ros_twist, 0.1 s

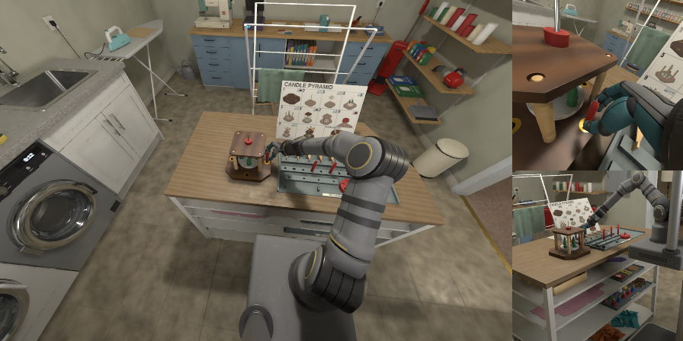R 557 168 72, -12 45 -89, 97 26 0, 28, tips 12 19 105, 20 60 106, 5 59 105. Base. Camera 12 167 709, 58 6 -81, 11 -99 0

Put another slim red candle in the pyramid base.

twist: {linear: {x: -0.024, y: -0.198, z: 0.078}, angular: {x: -0.42, y: -0.13, z: 0.09}}
gripper: {position: 0.028}
thumb: {thumb_x: 0.000, thumb_y: 0.000, thumb_z: 0.000}
index: {index_x: 0.000, index_y: 0.000, index_z: 0.000}
middle: {middle_x: 0.000, middle_y: 0.000, middle_z: 0.000}
cmd_vel: {linear: {x: 0.000, y: 0.000}, angular: {z: 0.00}}
